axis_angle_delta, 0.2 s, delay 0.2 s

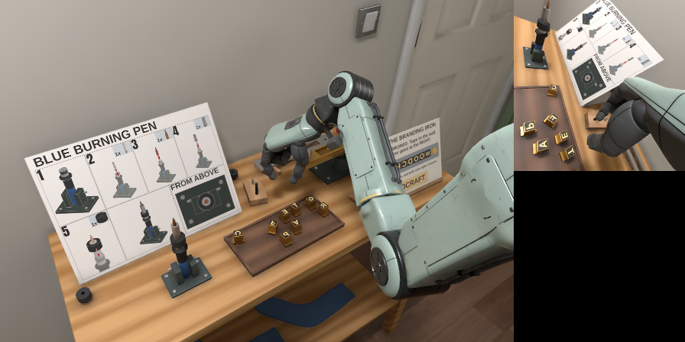R 599 61 943, 2 0 -100, 52 85 1, 16, tips 19 31 149, 20 81 150, 8 52 89, -14 48 80. Base. Camera -63 294 1532, 75 -19 -63, -26 -96 -2

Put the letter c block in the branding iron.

position: -4.7 8.4 -2.8; rotation: 0.00 0.05 1.00 17.0; gripper: 1.6; thumb: 0.0 0.0 0.0; index: 0.0 0.0 0.0; middle: 0.0 0.0 0.0; ring: 0.0 0.0 0.0
base: 0.0 0.0 0.0
